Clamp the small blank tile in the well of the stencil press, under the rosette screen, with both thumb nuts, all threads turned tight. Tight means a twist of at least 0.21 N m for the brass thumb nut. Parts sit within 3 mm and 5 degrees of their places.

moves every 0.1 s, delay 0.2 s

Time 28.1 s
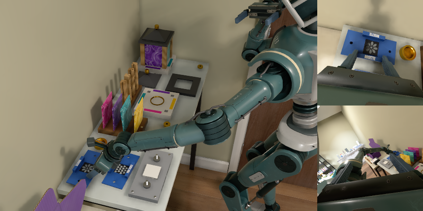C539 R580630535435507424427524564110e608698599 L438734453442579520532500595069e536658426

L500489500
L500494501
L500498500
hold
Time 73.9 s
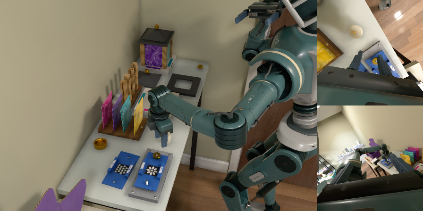C539 R580630535435507424427524564110e608698599 L500722478504600503545501411043e545654418

L523497562505482495500
L523498563505482495500
L523498564505482495500
L522497563506482495500e475507536
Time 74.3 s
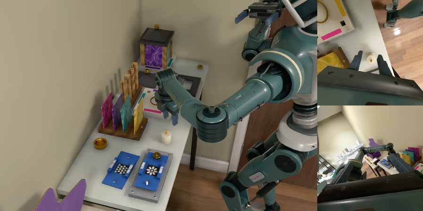C539 R580630535435507424427524564110e608698599 L510719504510599512566503425043e533657428

L523497563506482495500e476504540
L522497563506482495500e478505544
L521498564506482496500e481509545
L521500563507481497500e485510546
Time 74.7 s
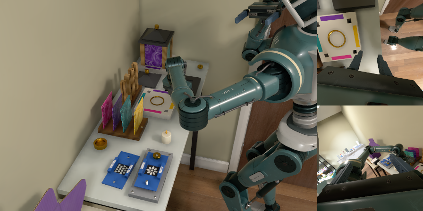C539 R580630535435507424427524564110e607698599 L522718535513596524585502447043e520661449

L521502563507481498500
L520503564508481499500
L519503564508482500500
L519503562508482500500
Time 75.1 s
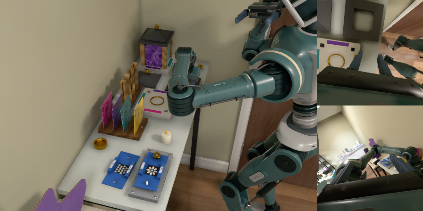C539 R580630535435507424427524564110e608698599 L530718559510593534595501469043e515664465

L520504563508481500500
L519504563508481500500
L518503562508481500500e515510559
L518504561508482500500
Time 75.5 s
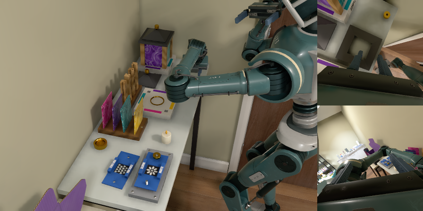C539 R580630535435507424427524564110e608698599 L539719586500589546600503495043e515670490

L517505557507483500500
L514508549506485500500
L511510540505488501500
L507513529503492501500
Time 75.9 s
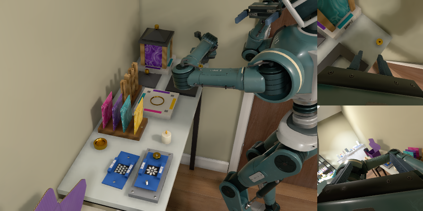C539 R580630535435507424427524564110e608698599 L548721612488584554598501521043e523675514

L504513520502495501500
L501510512501497501500
L501506507501498501500
hold
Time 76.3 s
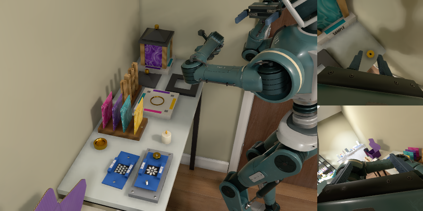C539 R580630535435507424427524564110e608698599 L552725626480581556594500533043e532678526

hold
L499500500
hold
hold
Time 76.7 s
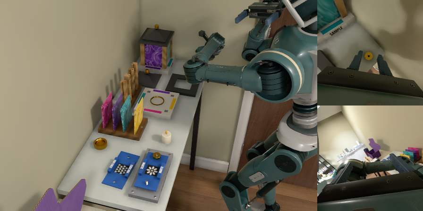C539 R580630535435507424427524564110e608698599 L552727628479580556594501535043e534679528

hold
L500503501
L499506502
L499511503
L498515505500500499500
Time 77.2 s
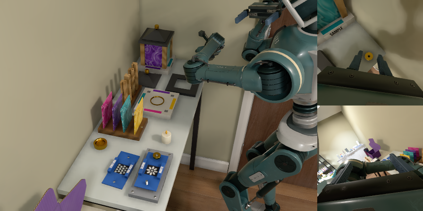C539 R580630535435507424427524564110e608698599 L552727628478580556594501535043e534680528

L499517505
L499517503
L499514501
L500510500501499500500
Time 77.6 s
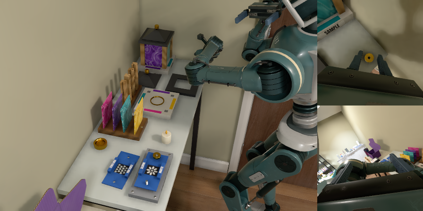C539 R580630535435507424427524564110e608698599 L552733630479580556594500535043e536682529

L500507500
L500504500
hold
hold
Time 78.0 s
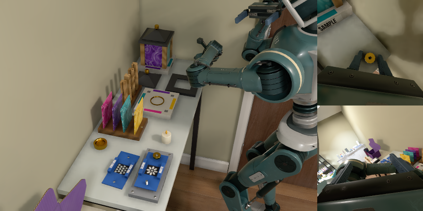C539 R580630535435507424427524564110e608698599 L551738630479580557593500536043e537685529

hold
L500500500500500500475
hold
hold
hold
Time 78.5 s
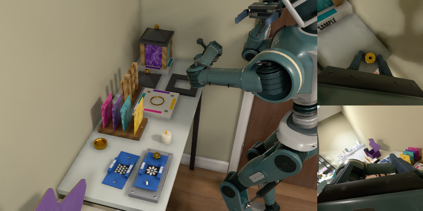C539 R580630535435507424427524564110e608698599 L551738630479580557593499536035e537685529

hold
hold
L500499500
L500496500
L500491500
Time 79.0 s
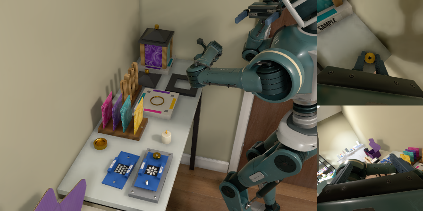C539 R580630535435507424427524564110e608698599 L551738630479580557593500536028e537685529

L500486500
L500483501
L500482501
L500485500
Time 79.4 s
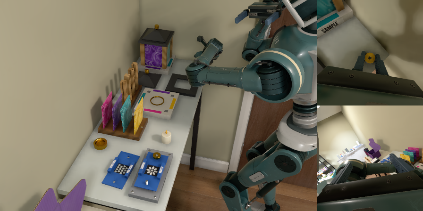C539 R580630535435507424427524564110e608698599 L551734630479580557593499536028e537683529

L499490500
L499495500
L500498500
hold
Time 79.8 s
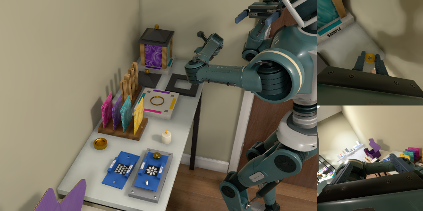C539 R580630535435507424427524564110e608698599 L551728630479580557593499536028e535681529

hold
L499495496500499500500
L497488490500497500500
L493479481500494500500e486488489
L489472471499490500500
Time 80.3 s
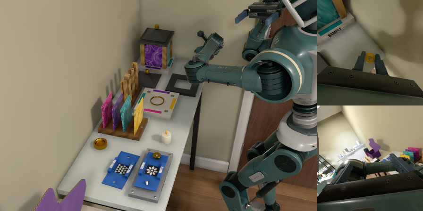C539 R580630535435507424427524564110e608698599 L551728630478580556593499536028e535680529

L485472459499486500500
L483476450499482500500
L481483442499479500500
L479489439499478501500
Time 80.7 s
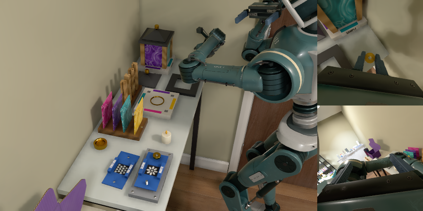C539 R580630535435507424427524564110e608698599 L546716615469580552585499552028e526675519

L478493437499477501500
L479494437499477500500
L479494435499477500500e487493463
L480494435499477500500e486477463
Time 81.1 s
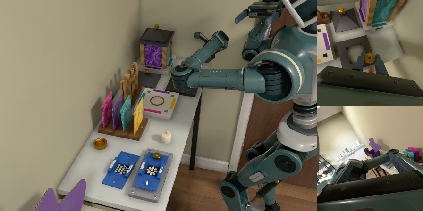C539 R580630535435507424427524564110e608698599 L539711592456580541568500573028e520674508

L480494435499476500500e487468463
L480494435499476500500e491471461
L480494435499477500500e494474456
L480494435499477500500e498473455
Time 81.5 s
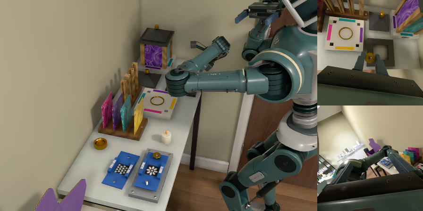C539 R580630535435507424427524564110e608698599 L530709565445580525540499592028e515667491

L477496438499479500500e502480449
L472498441499481500500e507489444
L468501443499484500500
L466502445499486500500
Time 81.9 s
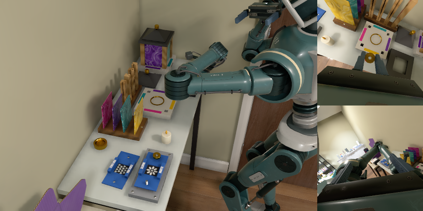C539 R580630535435507424427524564110e608698599 L521706538440580506509499600028e514657471

L466503445500488500500
L469503444500489500500
L475503441500490500500
L480503440499491500500
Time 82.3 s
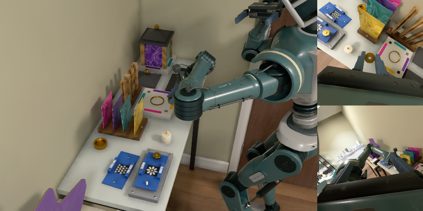C539 R580630535435507424427524564110e608698599 L505707511441580492485499599028e525656439

L486502438499491501500
L490502437500490501500
L494503436500490500500
L496503436500490500500e552498468
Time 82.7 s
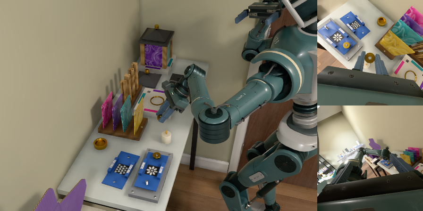C539 R580630535435507424427524564110e608698599 L497709485442580483472500596028e545656418

L498504438500490500500e551499475
L500506441500491500500e546499482
L500510451499493500500
L498513462499495501500
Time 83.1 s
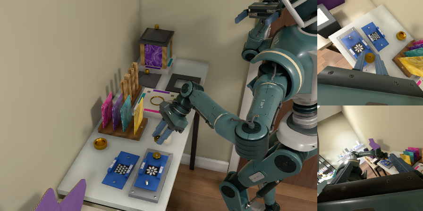C539 R580630535435507424427524564110e608698599 L495710461445580476460499591028e561655409

L497518473500497500500
L496521480500498500500
L496521486
L496518489
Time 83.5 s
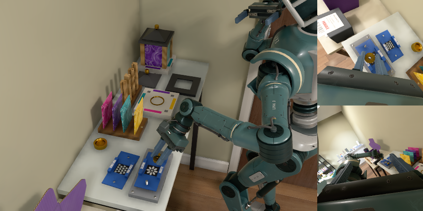C539 R580630535435507424427524564110e608698599 L494716443447580472452500588028e573654405

L498512492
L499507495
L500503498
L500501500
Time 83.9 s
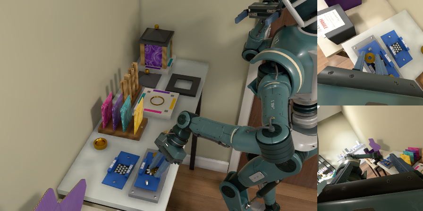C539 R580630535435507424427524564110e608698599 L493724438447580471452500588028e573653405

hold
hold
L500500500
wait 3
L499500500
L498500499
L497500499
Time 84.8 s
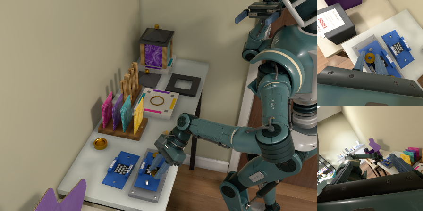C539 R580630535435507424427524564110e608698599 L493725438447580471452500588028e573653405

L497501498
L496501498
L496501497
L495501498
